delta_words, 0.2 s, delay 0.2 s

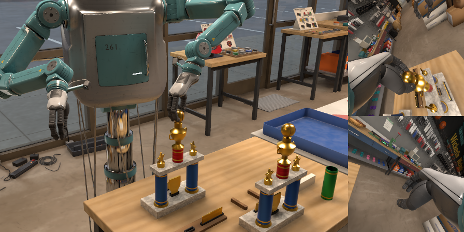R -325 460 1023, 11 94 -32, 4 -33 -94, 34, tips 15 22 124, 21 71 125, 4 72 125. L 18 442 1144, 0 100 0, 48 0 88, 33, tips 15 -22 124, 21 -71 125, 4 -70 125. Base. Camera 781, 0 36 93, 100 -1 0

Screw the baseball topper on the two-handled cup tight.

R right 0 open 1t500500500i500500500m500500500 L left 1 up 2 cw 25 close 15t501486497i500511497m501506498 B500500500
